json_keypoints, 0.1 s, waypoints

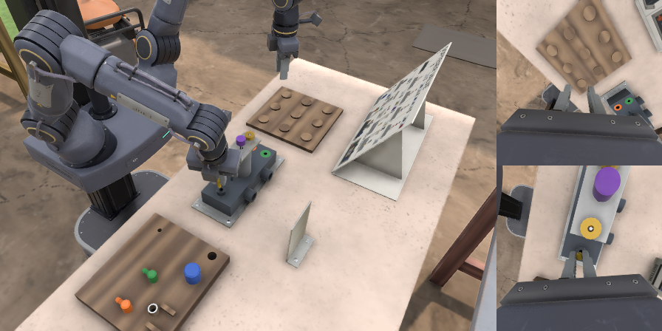R 509 -96 102, -10 24 -97, 94 35 -1, 11. L 459 286 175, 0 0 -100, 72 -70 0, 31. Base. Camera 890 -570 806, -36 57 -73, 84 54 1
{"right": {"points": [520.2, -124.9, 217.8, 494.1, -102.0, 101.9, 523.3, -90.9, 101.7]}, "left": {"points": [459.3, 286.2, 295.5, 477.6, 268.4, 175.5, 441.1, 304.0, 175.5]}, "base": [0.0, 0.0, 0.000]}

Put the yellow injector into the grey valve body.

{"right": {"points": [521.2, -121.4, 214.3, 498.1, -97.6, 98.2, 523.1, -88.5, 98.1]}, "left": {"points": [459.0, 286.0, 296.3, 477.0, 268.6, 176.2, 441.0, 304.7, 176.4]}, "base": [-0.3, 0.2, 0.000]}
